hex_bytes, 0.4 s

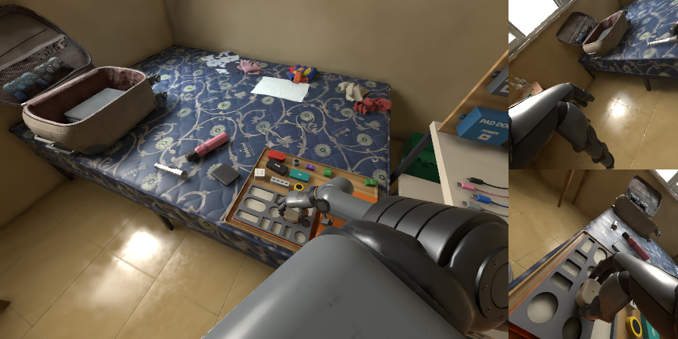R 140 671 346, 0 100 0, -92 0 40, 50, tips 18 13 124, 26 79 125, 6 79 125, -14 43 56. L -573 390 -57, 0 100 0, 62 0 -79, 96, tips 17 13 122, 29 -106 123, 6 -107 125, -18 -107 121. Base. Head -38 50. Camera 724, 0 76 64, 100 0 0

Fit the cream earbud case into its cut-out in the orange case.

8007FC872800800800A2D800800800800800800800800800800800800800800800800800800000800800800800800800800800800800800800800800800800800
